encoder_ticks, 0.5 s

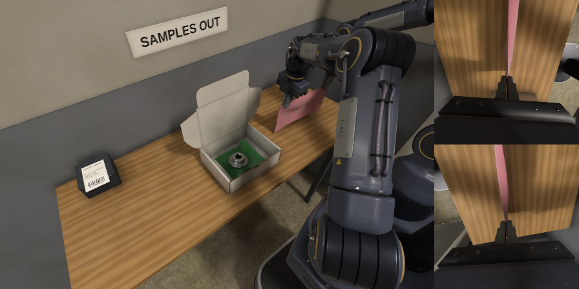R joints 19 26 7 90 -26 57 -88, 497 -365 148, 8 -1 -100, 99 -6 8, 2. L joints -55 65 -31 60 10 68 -61, 510 -142 147, 8 0 -100, -100 6 -8, 2. Torso joints 518. Base. Camera 89 444 650, 59 -36 -73, -57 -82 -5
2269,2343,2125,3068,1747,2699,1047,2,1428,2788,1697,2734,2160,2818,1359,2,518,0,0,2048

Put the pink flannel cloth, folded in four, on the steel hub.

2322,2267,2080,3347,1678,2364,1089,4,1288,2752,1670,3039,2137,2504,1438,4,518,0,0,2048
